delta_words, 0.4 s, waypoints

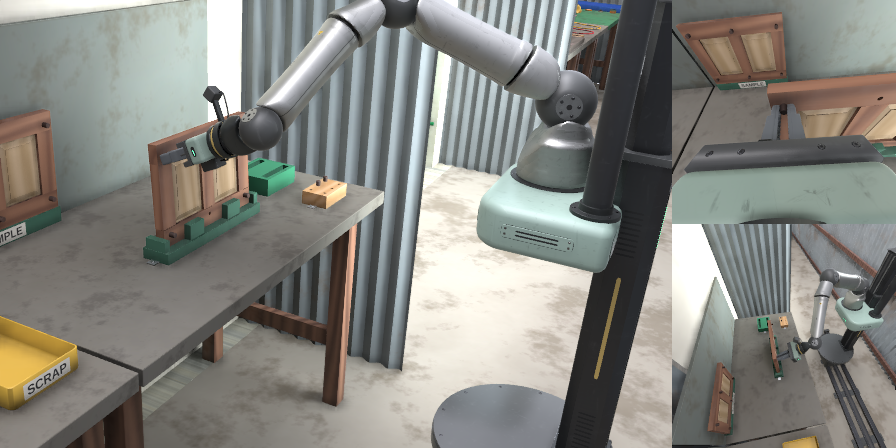R -291 475 1395, -81 42 41, 45 0 89, 10. Base. Camera 690, 2 39 92, 100 -6 0

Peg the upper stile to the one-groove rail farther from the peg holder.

R right 12 near 6 tipaway 0 close 10 B500500500
